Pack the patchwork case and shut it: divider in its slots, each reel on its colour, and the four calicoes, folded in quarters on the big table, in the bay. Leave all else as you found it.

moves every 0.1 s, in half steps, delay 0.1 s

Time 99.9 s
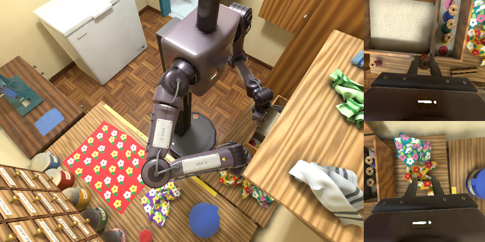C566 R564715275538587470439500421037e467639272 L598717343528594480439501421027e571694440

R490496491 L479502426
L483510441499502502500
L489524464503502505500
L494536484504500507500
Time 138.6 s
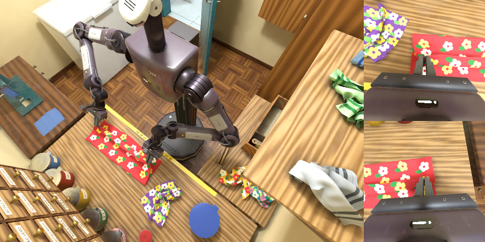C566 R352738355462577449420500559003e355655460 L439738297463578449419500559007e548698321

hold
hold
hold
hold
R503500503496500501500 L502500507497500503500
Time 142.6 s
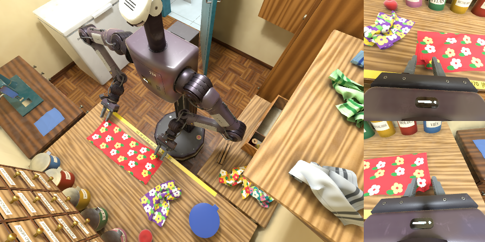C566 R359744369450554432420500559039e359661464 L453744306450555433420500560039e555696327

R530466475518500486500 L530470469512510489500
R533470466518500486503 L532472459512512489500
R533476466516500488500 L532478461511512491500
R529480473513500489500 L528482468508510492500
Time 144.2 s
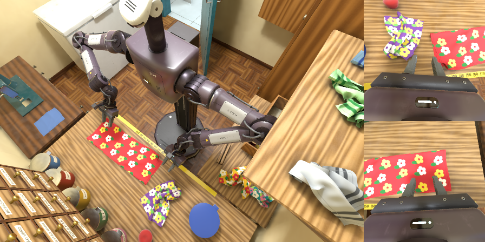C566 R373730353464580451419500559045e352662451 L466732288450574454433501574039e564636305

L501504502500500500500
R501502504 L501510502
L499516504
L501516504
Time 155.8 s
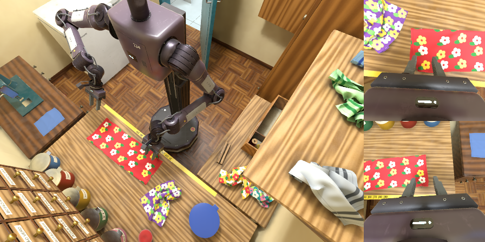C566 R359712373466580450418501558045e336643470 L442732303468585457420500560039e533690378

L502508501500498500495
L502518501500498500484
L502528501
L501536502500500500470
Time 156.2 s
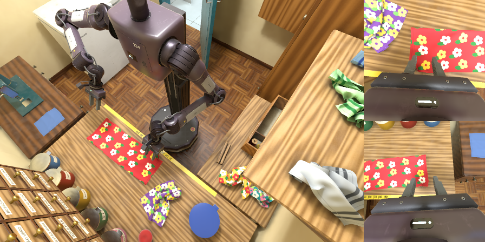C566 R359712373466580450418501558045e336643470 L442733303469585457419500559039e534689376

L501544502
L501548502499500502476
L502546501
L502542501
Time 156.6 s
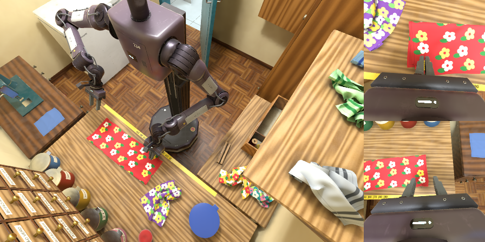C566 R359712373466580451418500558045e336643470 L442744303469585457419500559000e537687372

L502534501
L503526503
L508516502
L514510502
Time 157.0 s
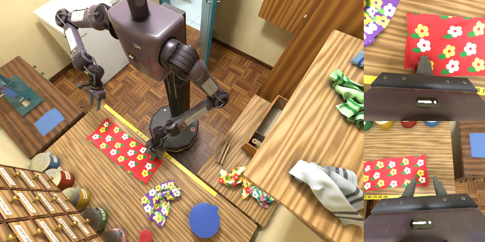C566 R359712373466580451418500558045e336643470 L442752303469585457419500559000e537687371

L518504501
L522502502
L522500502
L522498502
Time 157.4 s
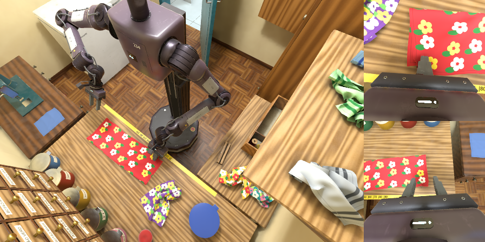C566 R359712373466580451418500558045e336643470 L446753303469585457419500559000e539685372

L522498502
L523498500
L525500501
L523500500
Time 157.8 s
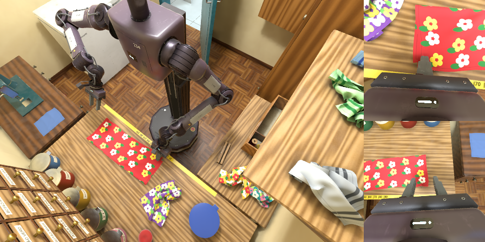C566 R359712373466580451418500558045e336643470 L451753304469585457419500559000e542683373

L522500502
L522498502
L522498502
L523498500
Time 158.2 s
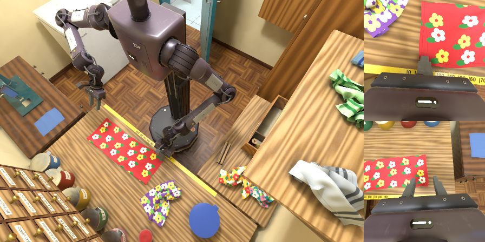C566 R359712373466580451418500558045e336643470 L455753304469585457419500559000e545681375

L525498501
L523494500500500500510
L521482493500500500508
L516468486500500500513e511488491
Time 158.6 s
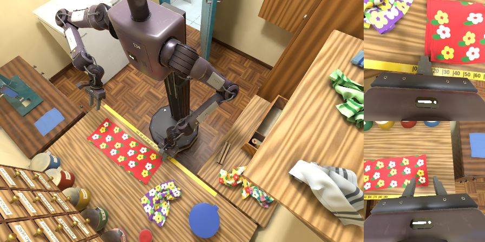C566 R359712373466580451418500558045e336643470 L460753303469585457419500559000e548678376

L515458483
L515456483501500498513
L513460485
L510466486500500500507
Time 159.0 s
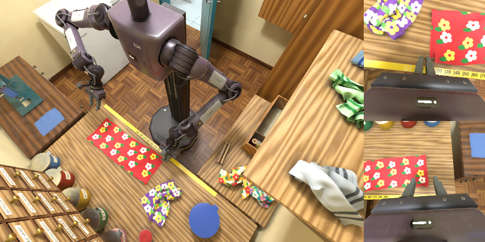C566 R359712373466580451418500558045e336643470 L464744300469585457419500559013e550675375

L509474490
L506482493
hold
L502496501
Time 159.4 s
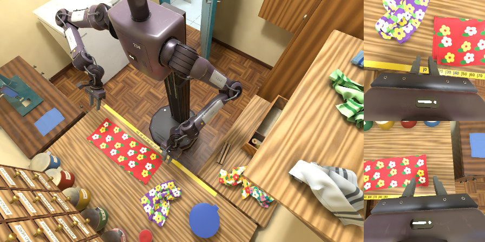C566 R359712373466580451418500558045e336643470 L465739297469585457419500559020e551675374

hold
hold
R503504488502504499500 L486498506499504502500
R504510472504508495500 L468498510499508502503
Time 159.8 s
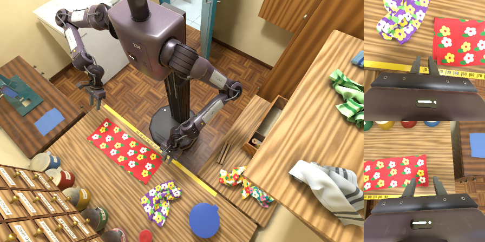C566 R359712373466580451418500558045e336643470 L466738297469585457419500559020e551675374

R502514451507512491500 L449496511499512502500
R502520434510516488497 L435494515499514502506
R505522423510518486500e503530372 L422492519497518503500
R509524417513520485500e502498368 L414492524497520503508
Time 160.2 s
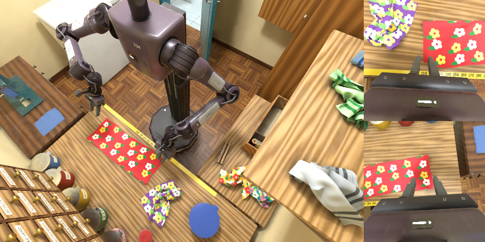C566 R360715362467584458424503564045e336653451 L455737300464584460424499565020e547679370

R509524415513520485500e507476371 L413490527499522504500
R507524415513522485500e515468382 L413490527499522504503
R505524416513522485500e527482396 L412490525497522503500
R505524416511520484500e541498406 L412490525497522503500
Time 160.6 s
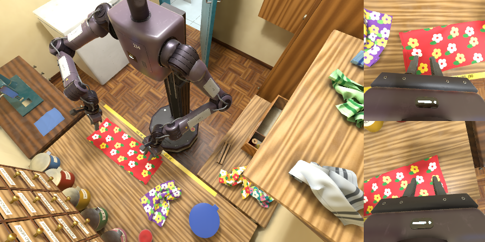C566 R361721343471591471435504576042e338650423 L435736304456583465436499577031e538685364

R507524417511520484497 L411490527499520504500
R507524417511520484500 L411490527498520506505
R506524421511520484500e565490408 L416490524496520505500
R505522424510520486496e574474409 L423492522497520503500
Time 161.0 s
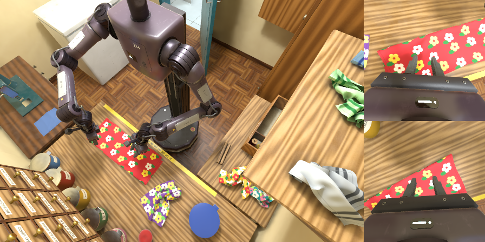C566 R362727324479597484449503586042e349650402 L415734310449581471449499586036e525691358

R504516435507516490500e577472418 L434492521499516502500
R502512451506512493500e577476434 L449492517499512502500
R500508463504510493500 L458494515498510501500
R500502477501506496500 L474496511498506501500
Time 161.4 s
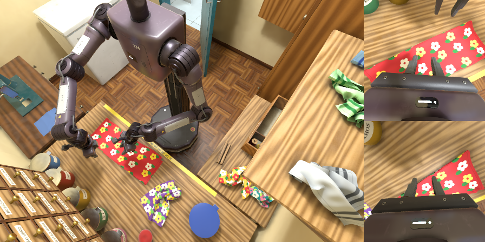C566 R363732308487599493460501592038e365644384 L400733313444580477460499592036e514694354

Re528516489
R498500506500502500500
Re507522504
Re504524507
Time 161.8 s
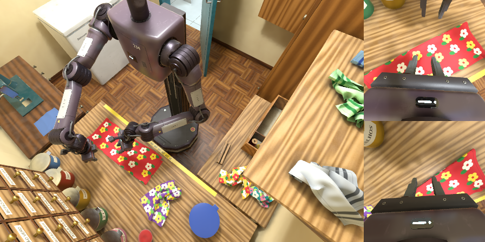C566 R364732305489599495463500593038e372646380 L397732314443579477463500593036e512695353

Re504524507
Re502520507
Re502520507
Re504524507
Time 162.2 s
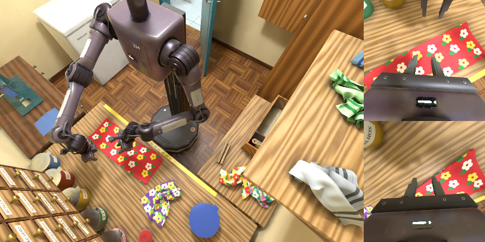C566 R363733305489599495463500593038e372651382 L397732314443579477463500593036e512695354

Re506524508
Re508524508
Re509526511
Re510524509 L499498502500500500503
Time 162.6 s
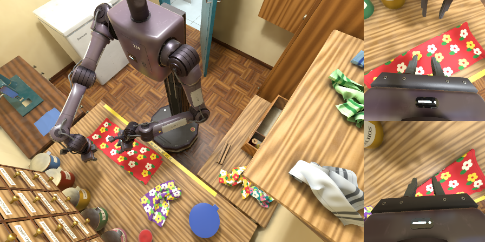C566 R363732305489599495463501593038e373657385 L397732314443579477463500593036e512695354

R502500494501502498500 L490498506500502500500
R502504484503504497500 L479496507499506502500
R502502486 L484496506
R501500496500502500500 L495498505500502500503
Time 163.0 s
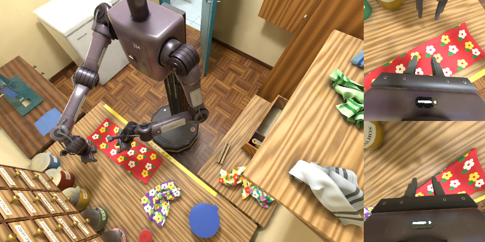C566 R364733303490599496464500593038e376657384 L395732315442579479465500594036e510695353

hold
hold
hold
hold
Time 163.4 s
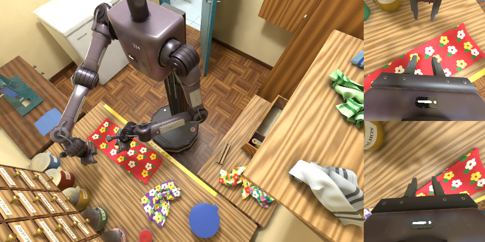C566 R364733302490599497465499594038e376656383 L394732315442579479465499594039e509695353

L500500500
hold
hold
hold
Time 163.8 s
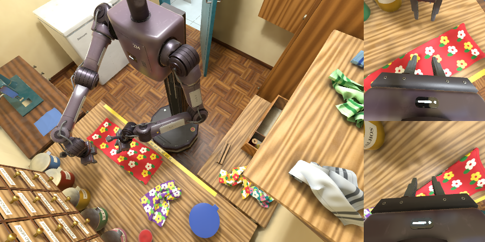C566 R364733302490599497465500594038e376656383 L394732315442579479465499594039e509695353

hold
R500496508
R499496510 L499498504
hold
L499498504
hold
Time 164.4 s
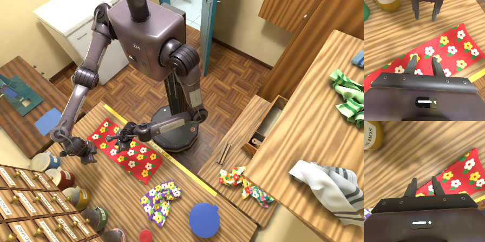C566 R363733303490599497465500594038e376657383 L394732315442579479465499594039e509695353

hold
hold
B500499506
B500497518
B501494533
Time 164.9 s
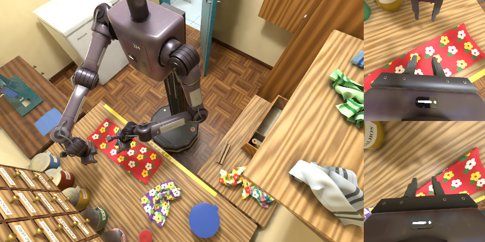C566 R365733302490599497464500593038e376657383 L395732315442579478464499593039e510695353

B501491545
B501490556
R500498506 B502489564
B502487569
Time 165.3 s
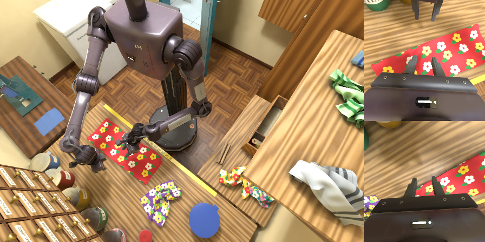C566 R381733291491599495450500587038e379657374 L409732308446579470451499587039e515695362

B502487572
B502487572
B502488568
B501489563
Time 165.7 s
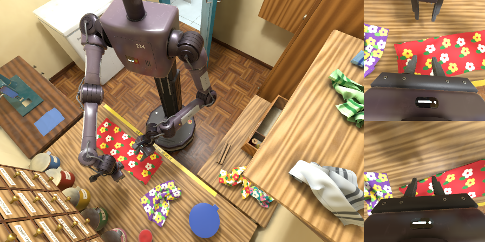C566 R404733280492599493434500576038e387657360 L428732302453579460435499576039e522695378

B501490555
B501492544
B501494532
B500497518
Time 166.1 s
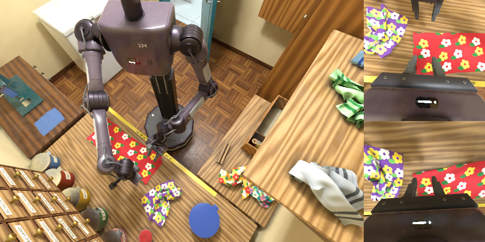C566 R427733275493599492422499562038e395657350 L446732301461579452422499562039e526695392

hold
hold
R500506506 L499508502 B500500500
R500518506 L501520502
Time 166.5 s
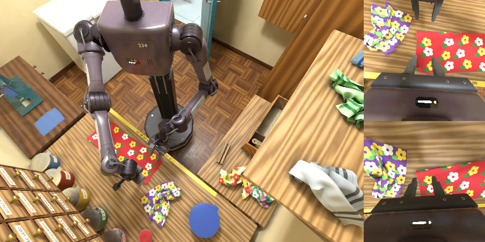C566 R429733274493599492420499561038e397657349 L448732301462579452421499561039e526695394

R502532507 L501532502501500502500
R505540505 L501540502
R507546506 L503548503501498502500
R506548508 L503550503501498502500
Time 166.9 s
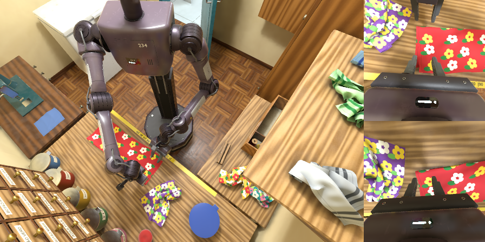C566 R431741275493599492420499561038e399658350 L449740301461579452420498561039e527695395

R504544507 L502544501501500502500
R500536506e512510508 L499536502
R498526506e506512508 L499528504
R498518506e507506506 L499520504
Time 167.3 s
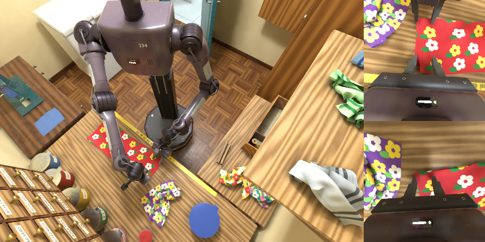C566 R432751275493599492420499560038e402660351 L450750301460579453420496560039e527695396

R498512506 L498512501
R498508506 L498508501
L499504502
hold
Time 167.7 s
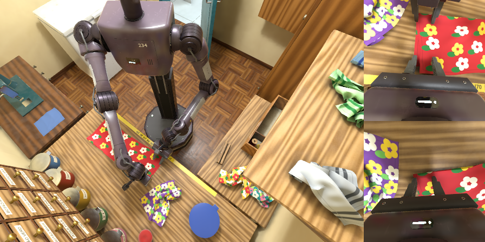C566 R432754275493599492420499560038e404661352 L449753301460579453420496560039e527695396

R496496505
hold
hold
R498498506 L499500502
R498500506 L499502502
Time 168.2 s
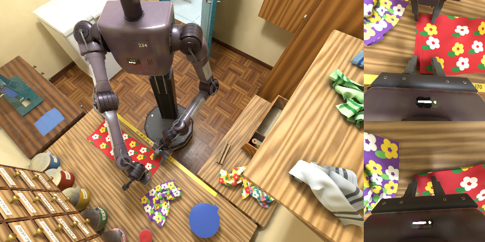C566 R432754275493599492420500560038e404661352 L450753301460579453420496560039e527695396

L498502501
R498498506 L498500501500500500497
R496500505 L497500503500500500509
R496500507500500500490 L497502503500500500490
